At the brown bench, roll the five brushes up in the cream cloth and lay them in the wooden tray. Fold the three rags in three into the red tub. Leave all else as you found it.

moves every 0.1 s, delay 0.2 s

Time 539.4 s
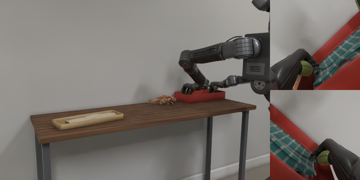C509 R657587743476585547452447570000t515541626i522551626m504548626r488547622l473549609e753544682 L603587712470584545526553419000t514462625i520451625m504451627r487453622l473451610e582516622

R499499503499500500500t502521492i498487495m501494497 L498497503497499499500
R498500503 L498496505496500499500t503478492
R498500504499500499500 L497496505495500499500
R498500504t502517493i499488495 L497496505495499499500e504490506
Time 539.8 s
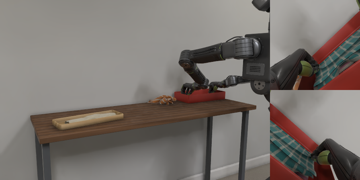C509 R657587745476585547452448571000t514543625i521550626m504548626r488547621l473549609e752543683 L602587713470585543528550418000t515462625i522451625m504452626r487453622l473451610e583515623

R497499504499499499500t502512496i500491497m500496498 L498496505495500499500
R497500504498499499500t502510497i500492497 L498497505496500499500
R498499504498500499500 L497499504496500498500
R498499504499500498500 L497499504495500498500
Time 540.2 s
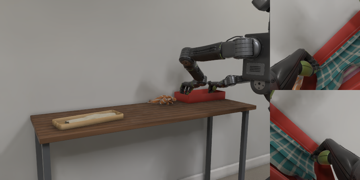C509 R655587747477586545451450571000t514542625i521549625m504547626r488547621l473549609e750542684 L601586716471589536528544415000t515461625i522451625m504452626r487453622l473451610e584511625

R498498504499500498500 L497499504495500498500
R497498504498500499500i499494498 L498500505496500498500
R497498504498500499500 L499501504496500498500
R498498504498500499500 L498500503496500499500
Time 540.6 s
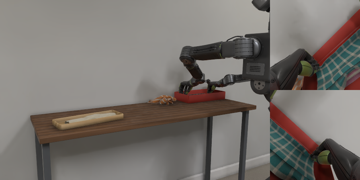C509 R654588749479588543450453573000t514541626i522549625m504547626r488547621l473549609e748541686 L599586718474592530530537412000t515461625i522451625m504452626r487453622l473451610e585510627

R499498502 L498500502497500499500
R499499501499500499500t501512496 L499499501498500499500
Rt501511496 L500499500
Rt501512496
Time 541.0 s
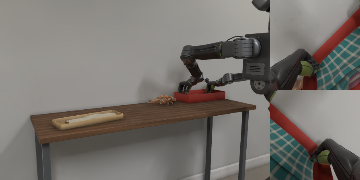C509 R654588750480589540449455574000t514542625i522549625m504547626r488547621l473549609e746539687 L599587719475594525530532410000t515461625i522451625m504452626r487453622l473451610e586509628

Rt502513496i498492497 L500499499
Rt502515495i498491497
Rt502517494i498490496m500496498
Rt502518493i499489495m500495497
Rt503519493i499488495 Lt502479492
R500497499t503519493m501495497 Lt501486495i499505498m500501498r500496500l499496500
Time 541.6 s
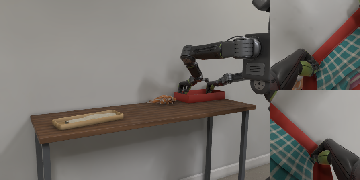C509 R653588751481590540449456574000t514543625i521550626m504547626r488547621l473549609e746539687 L599587720476594524530531410000t515461625i522451625m504452626r487453622l473451610e586509628

R500494500 Lt500500498i499493500m500490500r499486501l498488500
R500492500t503519493i498487495 L501498499t500509499i499485501m500486500r500484500l499483500
R500492500 Lt500512500i499484501m500487500r501489500l500488500
R500492500 L501498499499500500500t500511500i500488499m500490499r501492499l500493500
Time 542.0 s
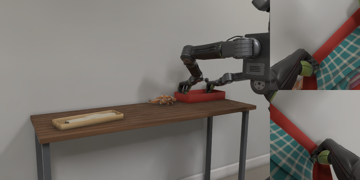C509 R653586751481590540449456574000t514545625i522551626m503547626r488547621l473549609e747538687 L599587720476594524530531410000t515461624i522447626m504447626r487445622l472444610e586509628

R500492501 Lt500505500i500496499l501497499
R500492501 Lt500501500i500500499m500498500
R499493500 L500499499
Rt501499500i500500499m501503500r500504500l500504500 Ll500499500
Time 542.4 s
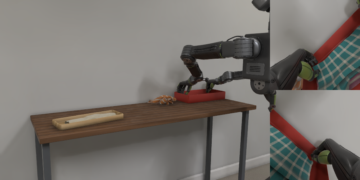C509 R653584751481590540449456574000t514544625i521550626m503547626r488547621l473549609e747537688 L599587720476594524530530410022t515472624i521434625m504435625r488434621l472433609e587508628

hold
Rt501499499i500500499m500503500
Rt500502499i500498500m500501500
Rt500503498m500500499
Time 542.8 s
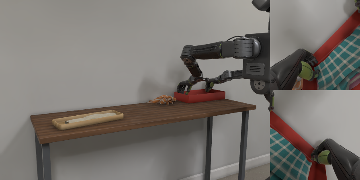C509 R653582752481590540449456574000t514543625i521552626m504550626r488550621l473552609e747537688 L599587720476594523530530410022t515472624i521435625m504435625r488434621l473432609e587508628

Rt500504498i500496499m500499499
R500498499t501502499i500497499m500500499l500501500 L500498499
R501494498t500496500i500507501m500506501r500506501l499506501 L501495499
R501490497499500499500t500486501i500513501m500511501r500514501l499513501 L501490499e501492502
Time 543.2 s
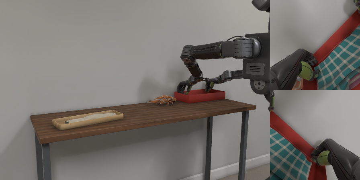C509 R653582752481590540449456574000t514543624i522552626m504550625r488551622l473553609e747537688 L599587720476594523530530410022t515472624i521435625m504435625r488434621l473432609e587508628

R501485497497500499500t501482500i500515500m500514500r500518501l500515500 L501484499500500499500
R502481496496500498500i499515500m500513500r500512499l500509499 L501480498
R503479494496500498500i499507499m500510500r500507499l501507499e502482507 L500478496499500498500
R503480492495501498500t500497500m500505500r500502499l500504500 L501478494498500497500
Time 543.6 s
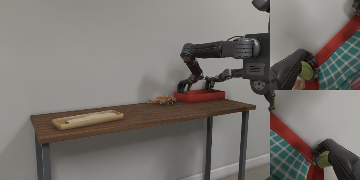C509 R653578751482591537449459575019t515529625i522564626m504562625r487566623l472566610e748533690 L600582720476594523531530410022t515472624i521435625m504435625r488434621l473432609e586504628

R503481490494501498500m500502500 L501479492498500497500
R504483487493500497500 L501480490498500497500
R505483486493500497500 L500480488497500496500e493482491
R505483486494501497500 L500480487496500495500e493481490
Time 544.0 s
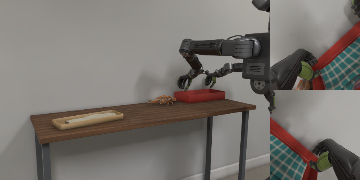C509 R655570747485594530448467579030t515524624i521569626m504569625r487570621l473571610e750527692 L600573717480596521532527409022t515472624i521435625m504435625r488434621l473432609e582497625

R505484485493501497500 L501481487496500495500e494484491
R505484485493500497500 L501481487497500496500e494484490
R505486486493500497500 L501482487497500496500
R504486488494501498500 L501484489497500496500
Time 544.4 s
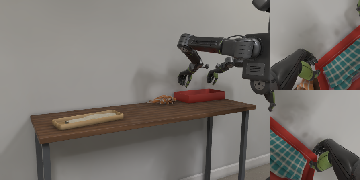C509 R657564740489597520447477582030t515524624i521569626m504569625r487570621l473571610e751522693 L600565712486598516533520408022t515472624i521435625m504435625r488434621l473432609e579489620

R503489490496501498500 L500487491498500497500
R502493493497500499500 L500491494498500498500
R501497496 L500495497
hold
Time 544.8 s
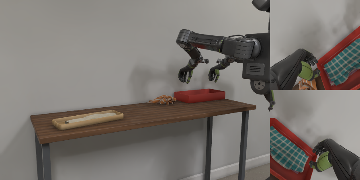C509 R659559736492599513447485584030t515524624i521569626m504569625r487570621l473571610e752519694 L600560708491599513534515407022t515472624i521435625m504435625r488434621l473432609e577486617

hold
R503498495499500502500t500493500i500508500m500508500r500508500l500508500 L497501493503499501500t500503500i500497500m500497500r500497500l500497500
R506496490498500504500 L493502486505498502500
R511494484496500507500 L489505477507496503500
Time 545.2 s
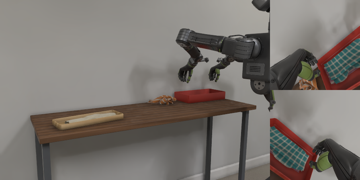C509 R659559735492599512447486584030t515524624i521569626m504569625r487570621l473572610e753519693 L600559708491599512535514407022t515472624i521434625m504435625r488434621l473432609e577486616

R513493479494499510500 L485506471509495503500
R516493476493499512500 L483508466511495504500
R517493474492499513500e533499488 L482510465512494505500e481518470
R517493474491499513500 L482511467512494505500e485519472
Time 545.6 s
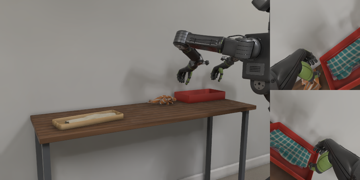C509 R663557728480598505448485584045t515517624i521577626m504577625r487578621l473579610e764520690 L595561698486596523539527412028t515475624i521432625m504432625r488431621l473429609e569491605

R516493475491500513500 L483512470512495505500e489520476
R514494476492500513500 L485513475511495505500
R512494477492499513500 L486515480510495505500
R512495478492499513500 L487516484509496505500
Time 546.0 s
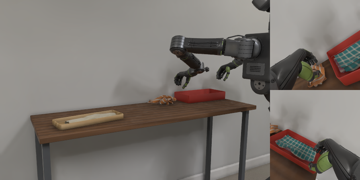C509 R670554716461592493451486586045t515517624i521577626m504577625r487578621l473579610e778519683 L587566685478590538544544422028t515475624i521432625m504432625r488431621l473429609e564500594

R511495479492500514500 L488517487508496505500
R510495479492500514500 L489517489507496505500e500526492
R509495479493500513500 L490518490507496505500
R508496480493500512500 L490517490507496505500
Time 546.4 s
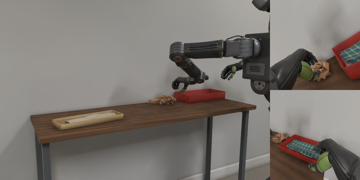C509 R674552707443581483453486587045t515517624i521577626m504577625r487578621l473579610e789518675 L581573679469582548545557431028t515475624i521432625m504432625r488431621l473429609e563509590

R507496483494500511500 L492515492507497505500
R506496487495500509500 L494511494505498504500
R504497490496500506500 L496507496503498502500
R502498495498500503500 L498503497
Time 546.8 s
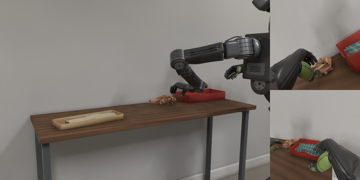C509 R676550699430568476456486588045t515517624i521577626m504577625r487578621l473579610e795516669 L577580675461575554544567440028t515475624i521432625m504432625r488431621l473429609e564517589

R501499498
hold
hold
L499502502
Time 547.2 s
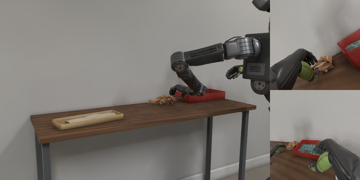C509 R677549697428564474456487589045t515517624i521577626m504577625r487578621l473579610e796516668 L576582675459573555544568441028t515475624i521432625m504432625r488431621l473429609e564518590

L497504504
L497507506
L496508507
L496509507
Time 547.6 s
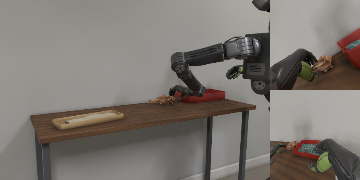C509 R677549697428564474456487589045t515517624i521577626m504577625r487578621l473579610e796516668 L575584677459573555544568441028t515475624i521432625m504432625r488431621l473429609e565519591

L496508507
L497507506e503502508
L497505505500501501500
L498502503
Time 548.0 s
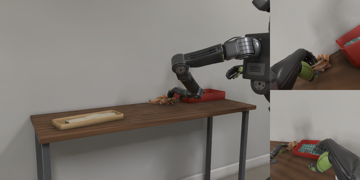C509 R677549697428564474456487589045t515517624i521577626m504577625r487578621l473579610e796516668 L574588680459573555544568441028t515475624i521432625m504432625r488431621l473429609e566521594

hold
L501499499
hold
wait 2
L499499500t500494500i500504500m500505500r500505500l500505500
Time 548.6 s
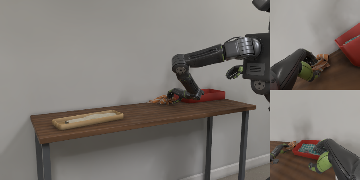C509 R677549697428564474456486589045t515517624i521577626m504577625r487578621l473579610e796516668 L573589681459573555543568441028t515475624i521432625m504432625r488431621l473429609e567521595

L498500501501499499500
L498500502i500504500m500505500l500505500
L498500502t500496500i500504500m500506500r500505500l500505500
Lt500496500i500504500m500505500l500504500
Lt500496500i500504500m500506500r500505500l500504500
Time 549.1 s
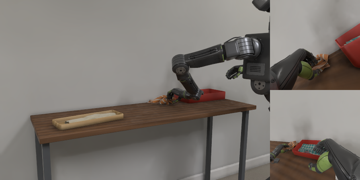C509 R677549697428564474456487589045t515517624i521577626m504577625r487578621l473579610e796516668 L572589682460573555544568442016t515469624i521436625m504438626r488436621l473435609e567522595

Lt500496500i500504500m500506500r500505500l500504500
Lt500496500i500504500m500506500r500505500l500504500
Lt500496500i500505500m500506500r500505500l500504500
Lt500495500i500505500m500506500r500505500l500504500
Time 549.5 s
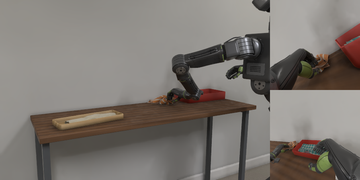C509 R677549697428564474456486589045t515517624i521577626m504577625r487578621l473579610e796516668 L572589682460573555544568442005t515464624i521441625m504446626r488443622l473441609e567522595

Lt500495500i500505500m500506499r500505500l500504500
Lt500495500i500505500r500505500l500504500
Lt500493500i500505500r500505500l500504500
Li500506499r500504500l500505500
